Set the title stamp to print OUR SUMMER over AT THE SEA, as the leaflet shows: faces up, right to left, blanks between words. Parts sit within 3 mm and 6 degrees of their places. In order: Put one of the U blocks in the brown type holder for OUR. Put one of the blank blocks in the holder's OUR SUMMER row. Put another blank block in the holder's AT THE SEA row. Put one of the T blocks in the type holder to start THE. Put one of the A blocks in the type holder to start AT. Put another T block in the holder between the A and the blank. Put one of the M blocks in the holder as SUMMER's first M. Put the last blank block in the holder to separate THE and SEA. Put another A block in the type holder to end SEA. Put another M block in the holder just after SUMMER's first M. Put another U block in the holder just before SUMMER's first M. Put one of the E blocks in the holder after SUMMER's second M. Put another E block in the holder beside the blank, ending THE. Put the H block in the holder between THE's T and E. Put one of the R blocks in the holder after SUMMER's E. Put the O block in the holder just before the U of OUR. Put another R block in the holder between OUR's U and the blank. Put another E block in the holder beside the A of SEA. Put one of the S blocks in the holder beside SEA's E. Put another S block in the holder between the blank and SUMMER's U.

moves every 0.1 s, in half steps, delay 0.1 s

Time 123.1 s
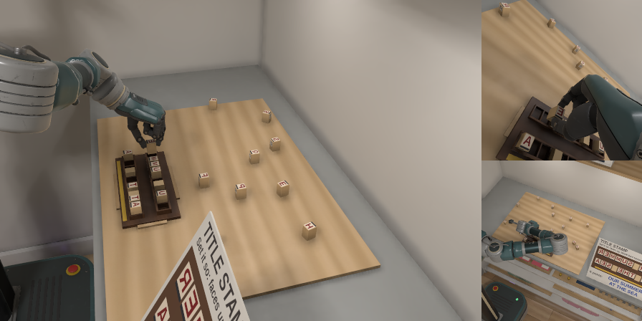C535 R450637465503600501596497527008t515531624i516563625m507545562r490543556l478541551e426562380

R497510501
R497510501
R497510501
R497512501
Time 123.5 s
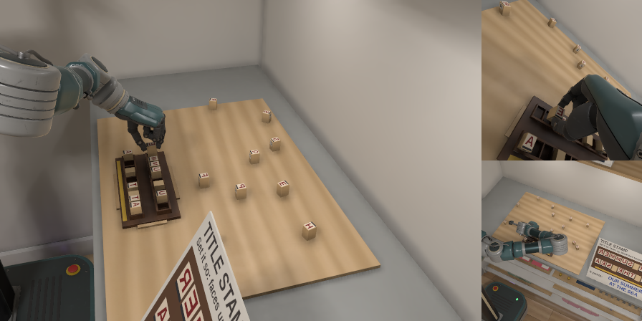C535 R450639465503600501596497527008t515531624i516563625m507545562r490543556l478541551e426563380

R499512502
R499510502
R497510501
R497510501
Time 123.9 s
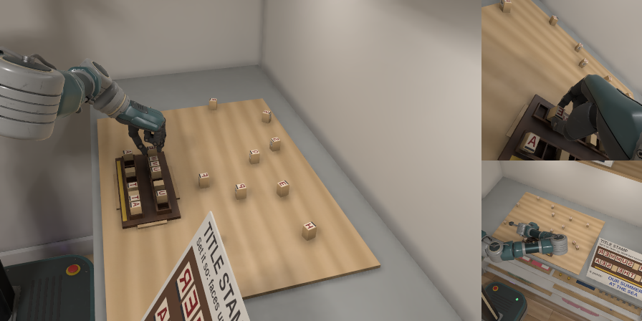C535 R450642465503600501596497527008t515531624i516563625m507545562r490543556l478541551e426564381

R497510501
R497510501
R497510501
R497510501
